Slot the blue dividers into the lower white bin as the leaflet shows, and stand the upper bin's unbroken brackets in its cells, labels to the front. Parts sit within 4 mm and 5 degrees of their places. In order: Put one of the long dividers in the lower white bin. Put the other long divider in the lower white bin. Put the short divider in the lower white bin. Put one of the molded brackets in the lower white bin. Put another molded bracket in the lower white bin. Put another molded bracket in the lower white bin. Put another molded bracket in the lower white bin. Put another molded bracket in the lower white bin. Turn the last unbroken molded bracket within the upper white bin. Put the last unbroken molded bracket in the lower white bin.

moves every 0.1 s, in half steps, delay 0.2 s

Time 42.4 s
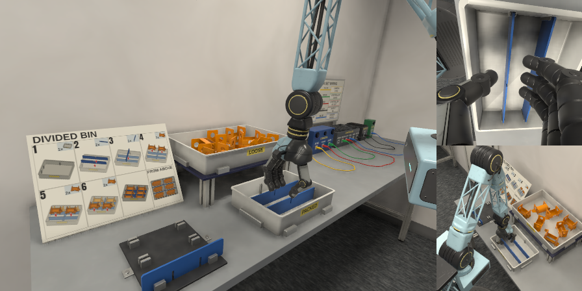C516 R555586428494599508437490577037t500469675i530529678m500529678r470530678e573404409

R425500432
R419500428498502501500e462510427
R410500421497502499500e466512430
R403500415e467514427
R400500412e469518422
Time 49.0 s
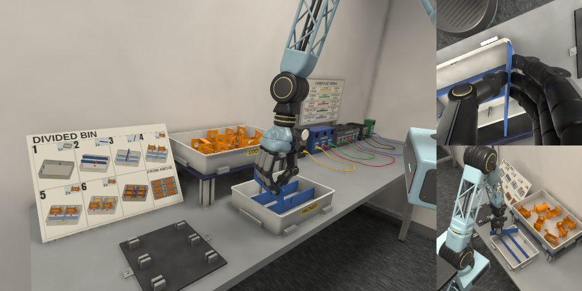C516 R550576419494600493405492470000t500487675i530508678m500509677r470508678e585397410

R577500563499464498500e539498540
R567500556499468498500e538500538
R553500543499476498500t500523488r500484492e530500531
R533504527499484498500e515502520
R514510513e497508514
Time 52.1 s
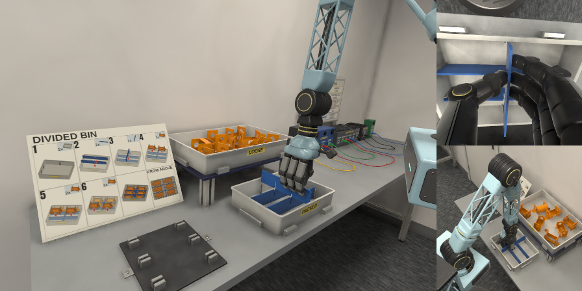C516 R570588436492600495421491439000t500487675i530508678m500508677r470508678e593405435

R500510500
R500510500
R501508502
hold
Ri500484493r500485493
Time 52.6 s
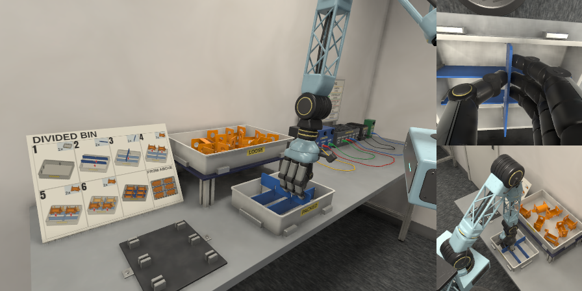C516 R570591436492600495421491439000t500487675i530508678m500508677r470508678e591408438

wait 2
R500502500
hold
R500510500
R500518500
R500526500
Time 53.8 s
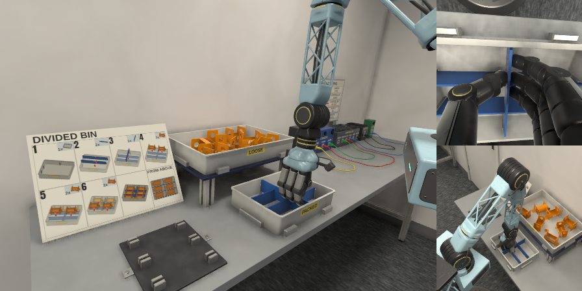C516 R570599436492600495421491439000t500487675i530508678m500508677r470508678e586416445

R500504500
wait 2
Rt500521490i500487495m500490495r500487495
Rt500506500i500505502m500504502r500506503
Rt500475509i500547508m500527507r500545508
Rt500438507i500592495m500559507r500590496
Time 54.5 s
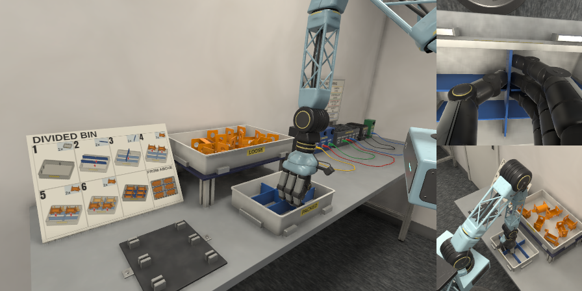C516 R570601436492600495421491439000t500487675i530509679m500509677r470509679e586417446

Rt500430502i500595483m500565502r500605475
Rt500447495i500563478m500547496
Rt500470492m500531492
R500500500t500482493i500516489m500517495r500512491
Rt500488495i500512490
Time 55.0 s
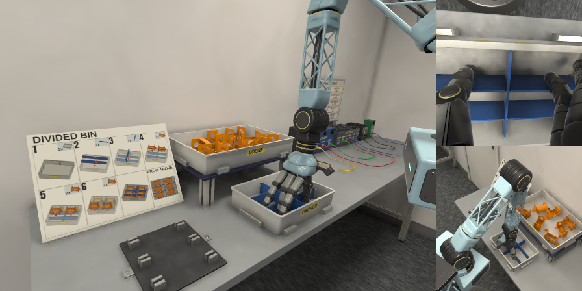C516 R570601436492600495421491439139t500418680i530612667m500581681r470621660e586417446

R500498500t500495497m500500499
R500492500t500503499m500493500
R500482500t500507500i500502498m500490500
R500462500t500510500m500490500
R498440501t500510499m500490499
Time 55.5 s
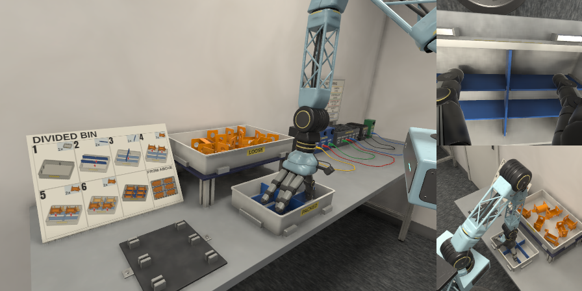C516 R570599436492600495421491439146t500413676i530624657m500583679r470625657e587416445

R494420507503500501500t500509499m500491499
R487410521505500502500t500507499m500497499
R469406544510500504500t500501500m500499500
R449406569516500506500t500504502i500498502m500486502r500498502e525442400
R433406587521502508500t500498500i500501500m500499500r500500499e512454406
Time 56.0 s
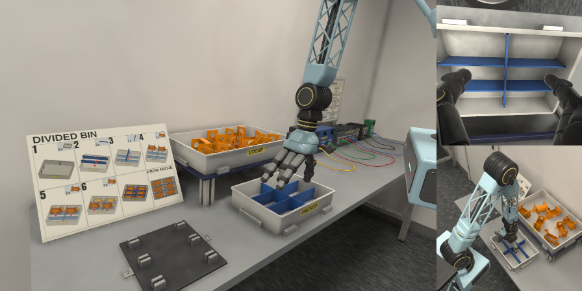C516 R567578441490599500421492439124t500425676i530624657m500572678r470625657e598398425

R424404597526502511500t500502500
R425404604527500512500t500502499
R427406599526502511500r500503497
R438406585524502510500r500503497
R449404565518502507500r500503497
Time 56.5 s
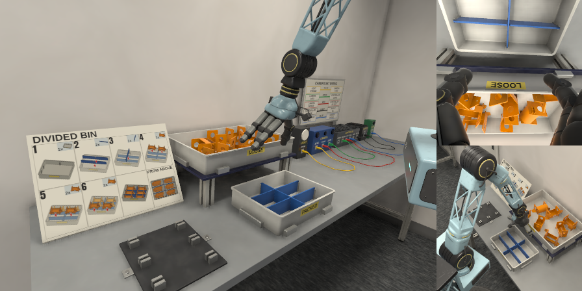C516 R546549469480595523421498439120t500427676i530625657m500570678r470620661e601389405

R472404540513502505500
R488406518r500503497
R495406504r500506495
R499408503
R501420502r500507493
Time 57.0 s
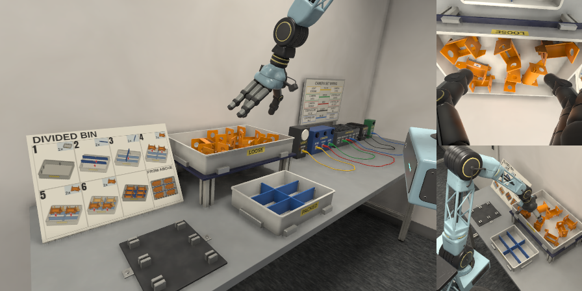C516 R540523476477592530420500439120t500427676i530625657m500570678r470620661e611383392

R500434500r500503497
R500458500r500502498
R498480501
Rr500504496
hold
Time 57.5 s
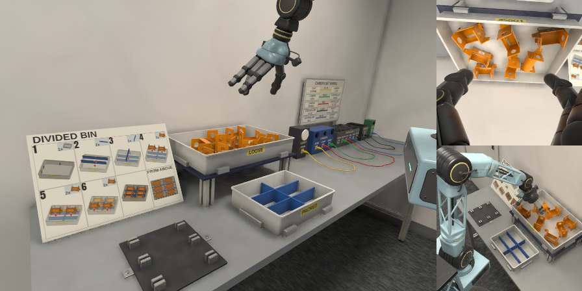C516 R540511477477592530420500439120t500427676i530625657m500570678r470622659e620380387

hold
R501500502m500499500r500503497
R502500504t500504500m500496500r500503497
R501502508t500507500m500492500
R502504514498502501500t500510500m500490500
R504508524496506500500t500510500m500489500
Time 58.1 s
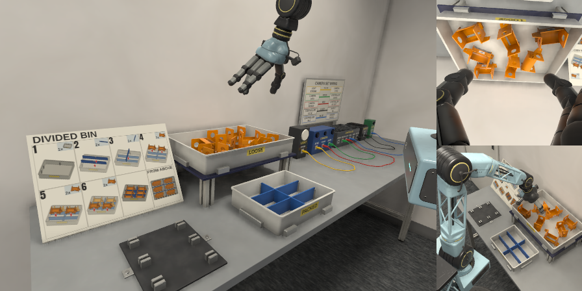C516 R540511477477592530420500439116t500429676i530625657m500568678r470621660e620380387

R509518542495508498500t500508500m500489500
R512528560493512499500t500506500m500488500
R513540573491514499500t500506500m500488500e444522548
R514546579491514499500t500507500m500488500e442526557
R515554581492514501500t500508500m500488500
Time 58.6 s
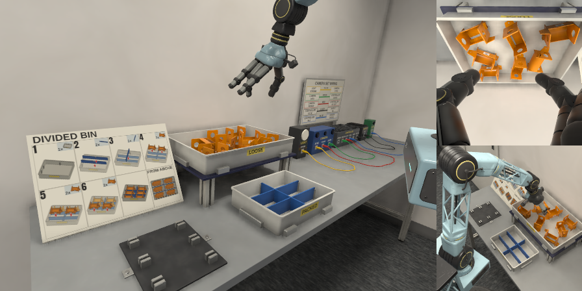C516 R543517490480594526415497447086t500441676i530625657m500550678r470621660e610384396

R518560584492516501500t500509500m500488500
R519564585491516499500t500509500m500488500
R516564584491516499500t500510500m500495500
R516562583492516501500t500511500m500495500
R517558580493516503500t500512500m500497500
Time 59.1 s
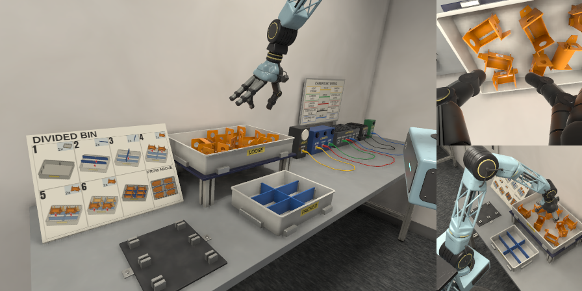C516 R547533513484597520408493460057t500452676i530625657m500533678r470621660e596395417

R516554574493516503500t500512500m500497500
R513548566494514502500t500503499i500499501m500495499
R510536548496510502500t500510497i500496503m500482495r500501499e485536546
R507522532499506503500t500503500i500499500m500500501r500504496e490522528
R504512516t500504500i500501499m500498500r500504497
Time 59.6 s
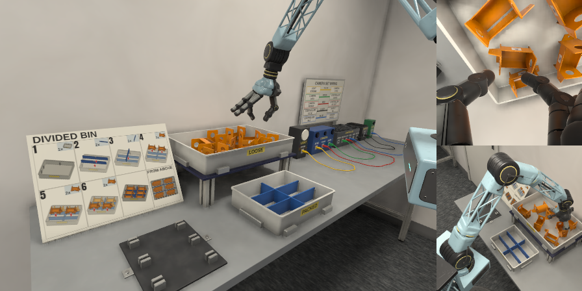C516 R550546530485598515404490473041t500464676i530625657m500528677r470621661e590407436

R502506510500502500500m500509502r500505496
Rm500505501r500505496
Rt500500501r500502498
R502500499
hold
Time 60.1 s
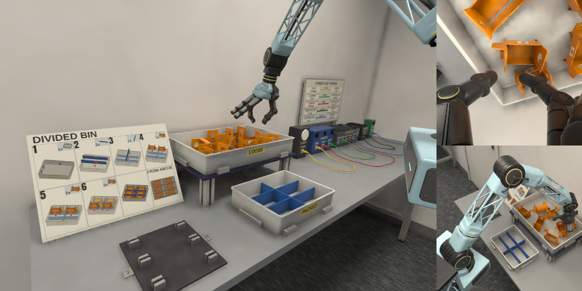C516 R550549534485598515404489475037t500469675i530625657m500528678r470624657e589409438

hold
hold
R500502500t500504500m500497500
R500508500t500506500m500495500
R501518502
R501528502t500506500m500495500
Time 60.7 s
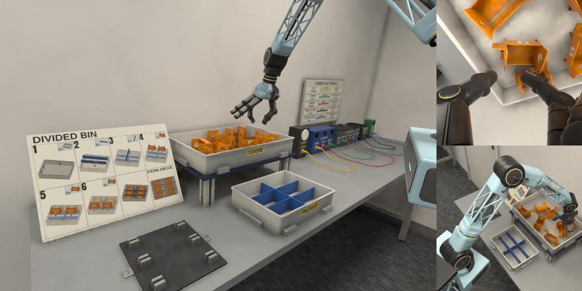C516 R551549534485598515404489475035t500470676i530625657m500528678r470625657e589409439

R501538502t500506500m500495500
R500544500t500506500m500495500
R502540499t500506500m500495500
R500534500t500506500m500495500
R500520500t500506500m500495500
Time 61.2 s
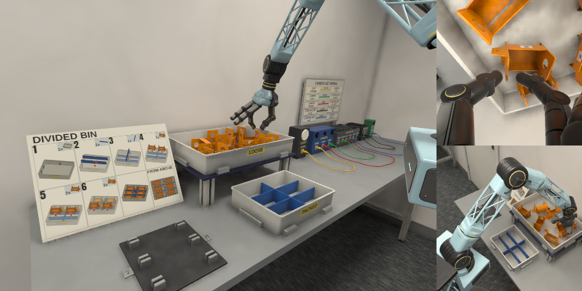C516 R551560534485598515404489475017t500479676i530625657m500519678r470625657e588414444

R500510500t500506500m500495500
Rt500506500m500495500
Rt500506500m500495500
Rt500506500m500495500
Rt500501500m500495500
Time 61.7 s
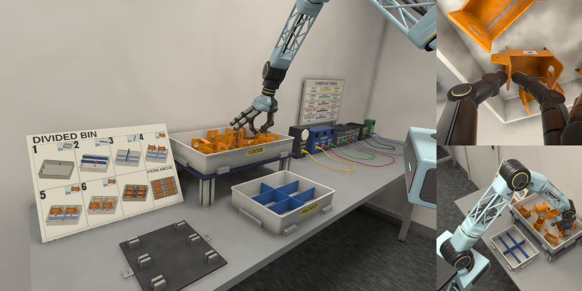C516 R551563534485598515404489475003t500486676i530625657m500513678r470625657e587415445

Rt500505497i500498501m500492496r500498502
Rt500510495i500494505m500484492r500493506
Rt500515493i500493506m500479489
Ri500492506r500493506
Ri500492506m500479490r500492506
